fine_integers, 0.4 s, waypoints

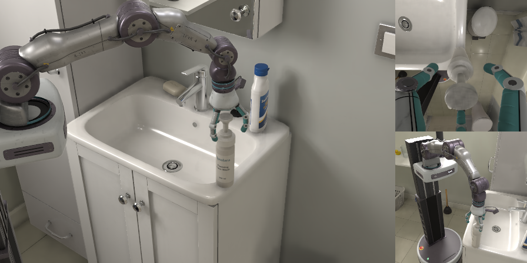R 560 -16 1089, 4 0 -100, 13 -99 1, 84, tips 0 -49 123, 42 24 123, -42 24 123. Camera 138 -1164 1920, 24 79 -57, 95 -30 -2
55971,-1601,108930,31285,2055,701,8362,0,-4881,12340,4180,2413,12315,-4197,2423,12319

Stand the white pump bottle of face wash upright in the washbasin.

56050,-1558,108283,31275,2080,660,8402,0,-4910,12338,4215,2464,12294,-4232,2474,12298
